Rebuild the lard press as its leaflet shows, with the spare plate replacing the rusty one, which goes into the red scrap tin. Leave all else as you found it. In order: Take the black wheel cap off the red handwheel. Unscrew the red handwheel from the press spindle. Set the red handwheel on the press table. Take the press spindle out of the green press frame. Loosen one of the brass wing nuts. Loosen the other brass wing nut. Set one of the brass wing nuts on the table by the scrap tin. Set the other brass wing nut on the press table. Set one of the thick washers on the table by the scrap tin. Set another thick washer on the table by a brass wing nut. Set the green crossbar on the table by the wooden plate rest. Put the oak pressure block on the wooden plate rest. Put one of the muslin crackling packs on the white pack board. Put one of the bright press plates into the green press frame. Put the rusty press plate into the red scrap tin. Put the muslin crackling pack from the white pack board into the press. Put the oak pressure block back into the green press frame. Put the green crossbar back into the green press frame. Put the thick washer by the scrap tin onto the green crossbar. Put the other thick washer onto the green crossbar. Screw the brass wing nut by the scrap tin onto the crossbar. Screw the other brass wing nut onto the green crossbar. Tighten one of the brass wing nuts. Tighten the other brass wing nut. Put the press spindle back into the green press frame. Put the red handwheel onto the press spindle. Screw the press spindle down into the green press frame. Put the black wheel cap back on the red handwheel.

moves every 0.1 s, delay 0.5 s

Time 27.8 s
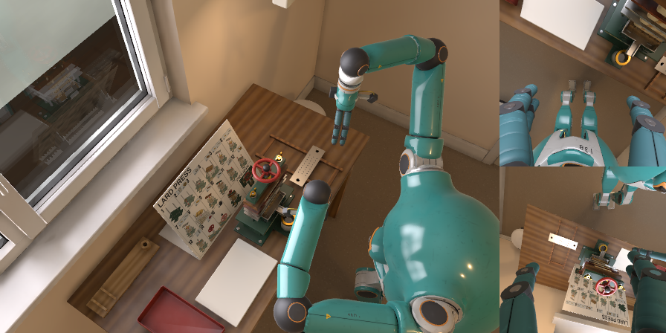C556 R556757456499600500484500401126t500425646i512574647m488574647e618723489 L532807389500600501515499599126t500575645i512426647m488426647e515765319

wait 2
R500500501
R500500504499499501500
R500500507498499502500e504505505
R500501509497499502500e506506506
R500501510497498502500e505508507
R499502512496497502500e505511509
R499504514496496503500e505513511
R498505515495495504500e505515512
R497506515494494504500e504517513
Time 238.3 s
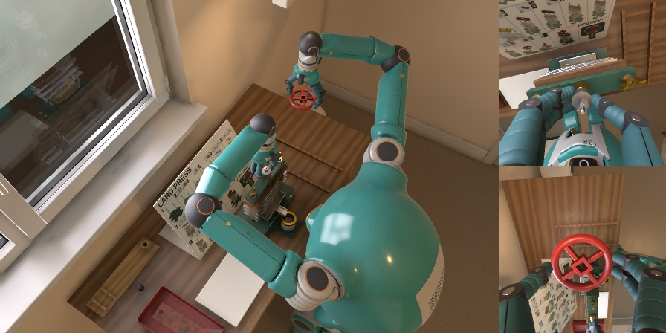C556 R535783504500600500584500445085t500448645i512550647m488549647e604750511 L502803442506600500586495551020t500520645i512482646m488484646e459751379

L497500505501554501500t500473487i500517493m500515494
L498500505501553501500
L499500504501554500500e502503504
L499500504501554500500e502493500
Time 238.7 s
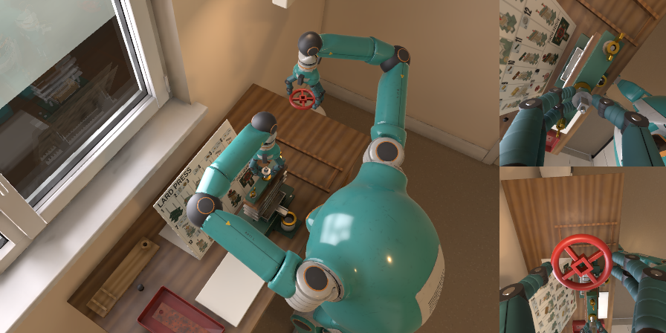C556 R534783504500600500584500445085t500448645i512550647m488549647e604750511 L501803442504600497596496474020t500520645i512482646m488484646e460754382

L500500504501554500500e502493500
L501500503501551500500
L501500503501532500500
L501500503501512500500
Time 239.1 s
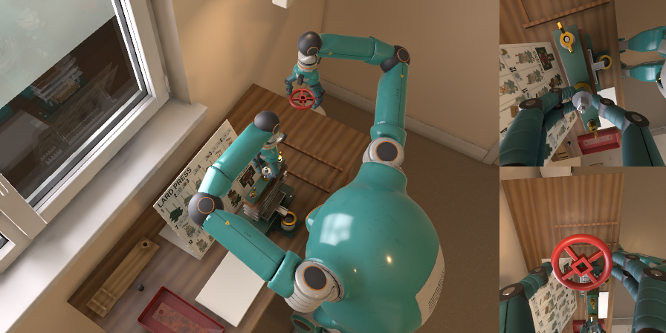C556 R534783504500600500584500445085t500448645i512550647m488549647e604750511 L501804442500600496547497412020t500520645i512482646m488484646e461757384

hold
hold
L501500502501498500500t500479491i500514495m500511496
L501500502501493500500t500493498i500505499m500504499
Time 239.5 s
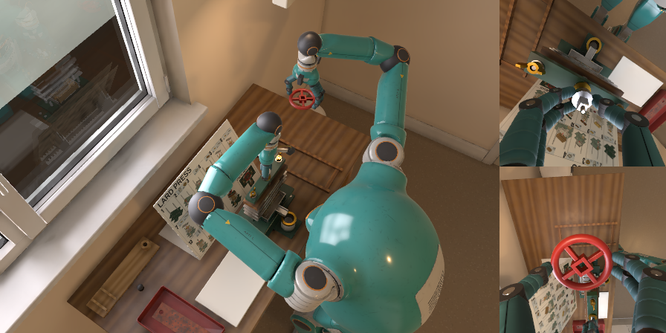C556 R534784504500600500584500445085t500448645i512550647m488549647e604750511 L501804442497600498483497402020t500520645i512482646m488484646e461757384

L501500501501475501500t500501500i500499500m500499500
L501500501502456501500t500502500i500498500m500498500
L501500501502447501500t500503500i500497500m500497500
L501500500502445501500t500503500i500495500m500496500e502487497
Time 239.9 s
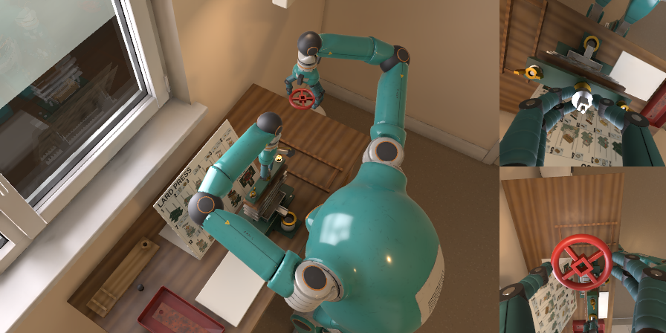C556 R534783504500600500584500445085t500448645i512550647m488549647e604750511 L501804442497600498481498402020t500520645i512482646m488484646e461757384

L500500500502444501500t500504499i500495500m500493500
L500500500502444502500i500496500
L500500500502445501500t500501500
L500500500502446501500
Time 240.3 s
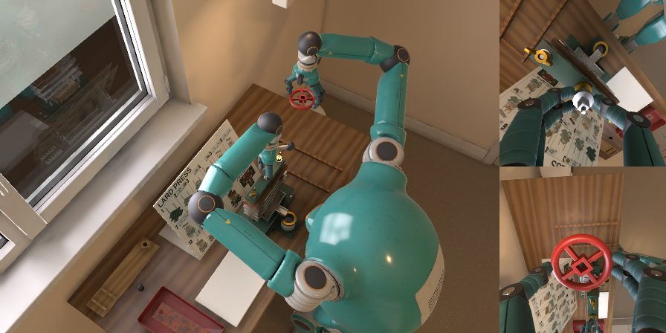C556 R534784504500600500584500445085t500448645i512550647m488549647e604750511 L501804442497600498535500406026t500524646i512480646m488482646e461755383

L500499500502446501500m500499500
L500500500502445501500e504486497
L500500500502445501500
L500500500502445502500
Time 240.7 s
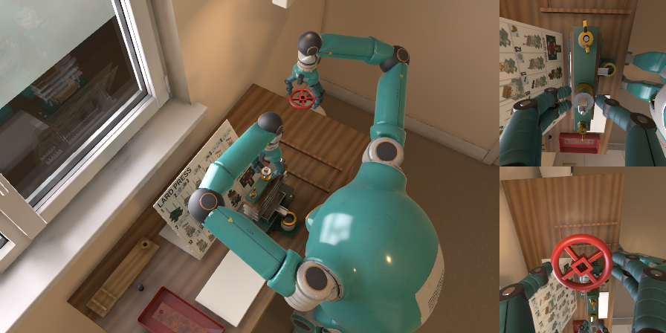C556 R534783504500600500584500445085t500448645i512550647m488549647e604750511 L501804442497600498589502454035t500527645i512475647m488476646e462751382

L500501499502445501500
L500499500502445501500
L499499500502445501500
L499500500502445501500e506486497
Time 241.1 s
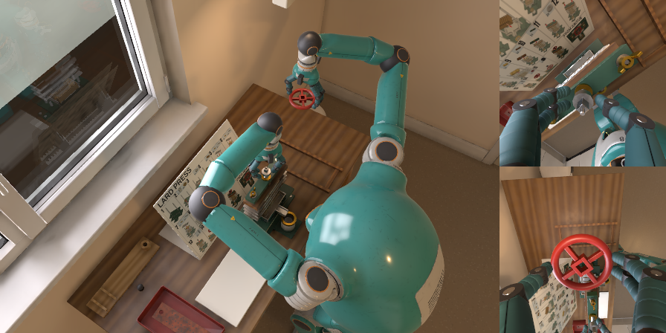C556 R534783504500600500584500445085t500448645i512550647m488549647e604749511 L501804442497600499591503542036t500527646i512474647m488475646e463744381

L500500500502445501500
L500500500502445501500
L500499500502445501500
L500500500502445501500e511483499
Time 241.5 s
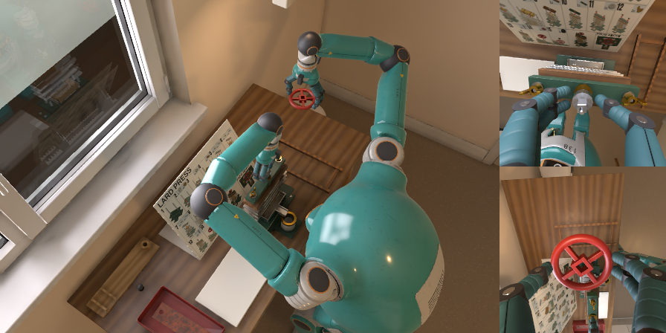C556 R534784504500600500584500445085t500448645i512550647m488549647e604750511 L501804442497600499530502595036t500527646i512474647m488474646e465740380

L500500500502446501500
L500499500502445501500t500496500i500504500m500503500
L500500499502445501500t500495500i500505500m500504500
L500500500502449501500t500495500i500505500
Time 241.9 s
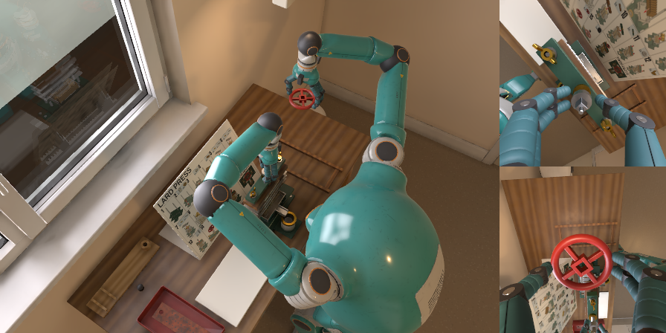C556 R534784504500600500584500445085t500448645i512550647m488549647e604750511 L501804442497600499451499587036t500527646i512474647m488474646e468734379

L500500500501469500500t500495500i500505500m500504500
L500500500500491500500t500495500i500505500m500504500
L499500500500502500500t500499500i500499500m500504501
L500500500500504500500i500499500m500504501
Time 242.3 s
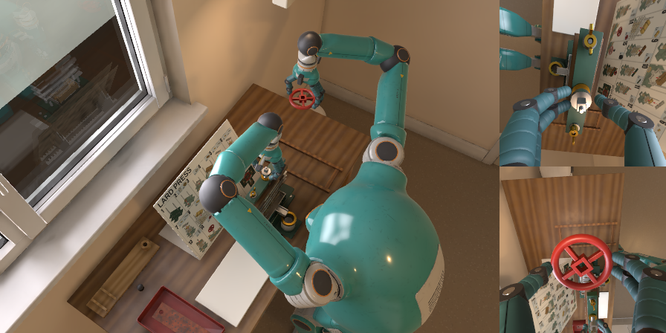C556 R534784504500600500584500445085t500448645i512550647m488549647e604750511 L501804442497600499403497523030t500524645i512477647m488476646e472727378

L500500500500503500500t500490496i500509497m500506498
L500500500500507500500t500480492i500517494m500512495
L500500499500525500500i500517494m500513494
L500500498500543500500t500481492
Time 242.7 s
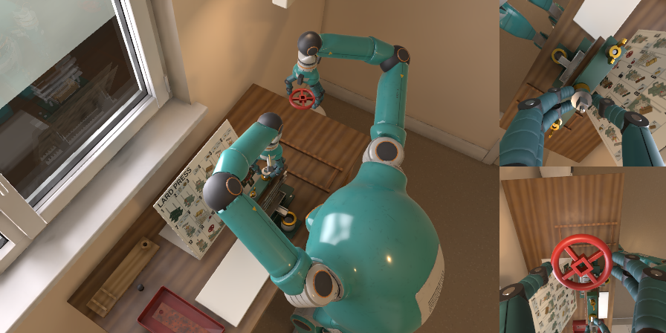C556 R534784504500600500584500445085t500448645i512550647m488549647e604750511 L501804442497600499400497498024t500521646i512479647m488480647e474726378

L500500498500552501500e490510497
L500500497500554501500t500479491i500518494m500515495
L499500497500555501500t500477489i500520493m500517493
L499500496500555500500t500474487i500521492m500518492
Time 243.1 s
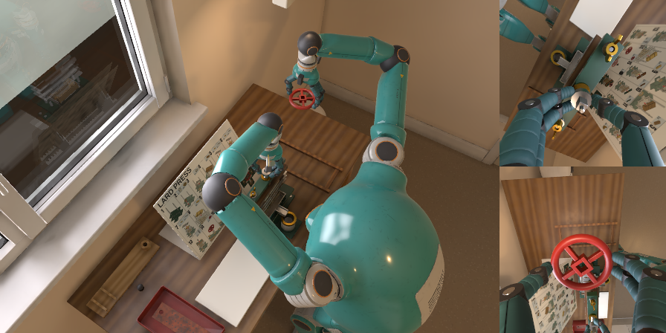C556 R534784504500600500584500445085t500448645i512550647m488549647e604750511 L501804442497600500401497516021t500519645i512481646m488482646e472727378

L498500496500555500500e488514496
L497500496499555501500i500520492e489512495
L497500496500555501500m500517493e491512497
L496500496500555501500
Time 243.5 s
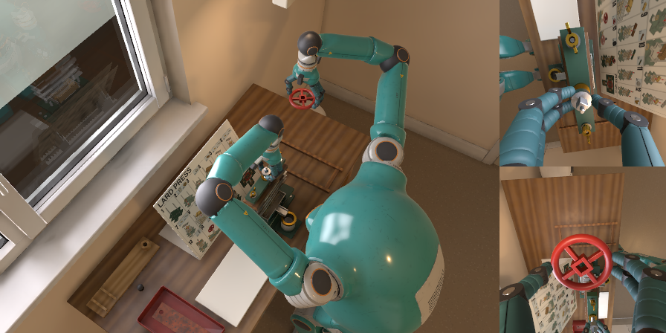C556 R534784505500600500584500445085t500448645i512550647m488549647e604750511 L502804442497600503442495581020t500519645i512481646m488482646e467733377

L495500496500555501500
L495500497500554501500
L494500498499554501500
L494500498499554501500e495514502
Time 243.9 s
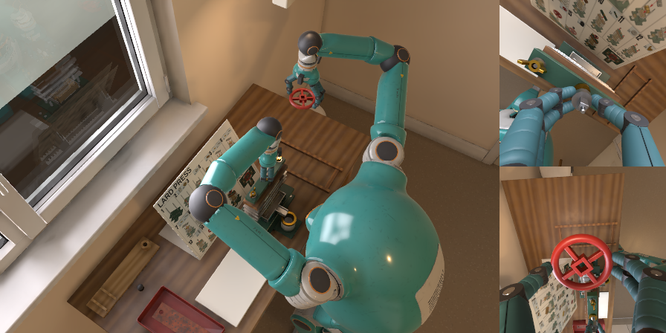C556 R535784505500600500584500445085t500448645i512550647m488549647e604750511 L502804442500600506520494598020t500519645i512482646m488483646e463738376

L494500499500554500500e495511501
L494500500500554500500
L495500500500554501500
L495500501500554501500
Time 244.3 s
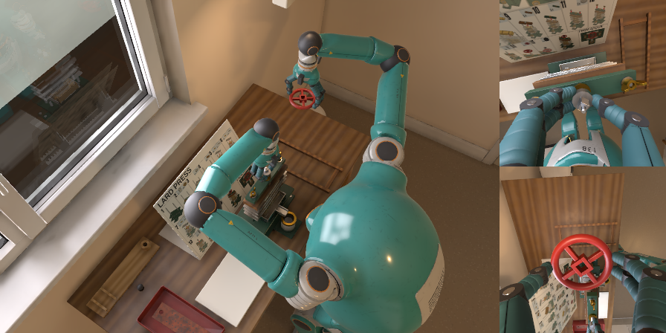C556 R535784505500600500584500445085t500448645i512550647m488549647e604750511 L502804442503600505585494552020t500520645i512483646m488484645e460746376

L495500501500554501500
L496500501501554501500e500508504
L496500502501554501500e502506506
L497500502500554501500e502507506
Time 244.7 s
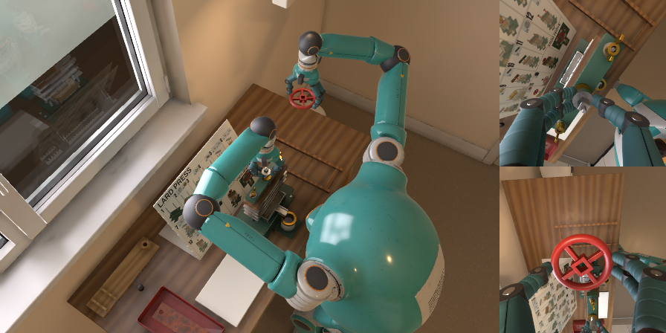C556 R535783504500600500584500445085t500448645i512550647m488549647e604750511 L501804442506600503599495484020t500520645i512483646m488484645e459750377

L497500502500554500500
L498500502501551500500
L499500502501533500500
L500500502500512501500t500472487m500512495
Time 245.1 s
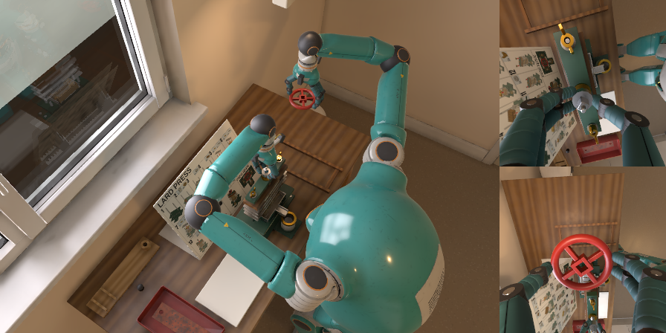C556 R534783504500600500584500445085t500448645i512550647m488549647e604750511 L501804442505600499556497417020t500520645i512483646m488484645e459755380

hold
hold
Lt500479491i500516494m500509496
L500499502t500493498i500506499m500503499
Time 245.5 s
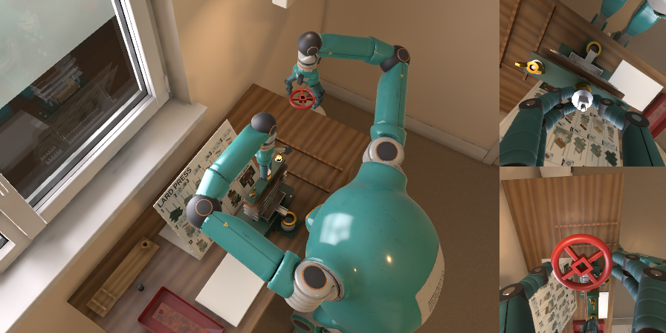C556 R534784504500600500584500445085t500448645i512550647m488549647e604750511 L501805442503600497483498401020t500520645i512481646m488485645e459759383

L500498502t500501500i500499500m500499500
L500496501t500502500i500498500m500498500
L500490501t500502500i500497500m500496500
L500482501t500503499i500496500m500496500
L501476500t500504500i500495500m500493501
R499499498 L500472499t500503500m500493501
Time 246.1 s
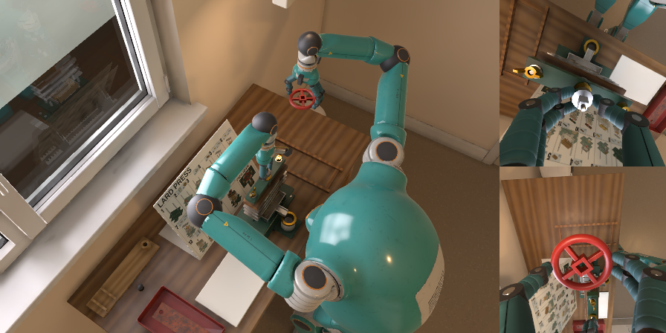C556 R534784504500600500584500445085t500448645i512550647m488549647e604750511 L500804442502600497481497402022t500522646i512480647m488485645e460759383

R492499485500503500500 L495473496500494500500e502483495
R483498469500506500500 L489479493500488500500e498478487
R477497457500508500500 L480491487500484501500e493481478
R474496452500509500500 L473501483500482501500t500502500i500499500m500498501
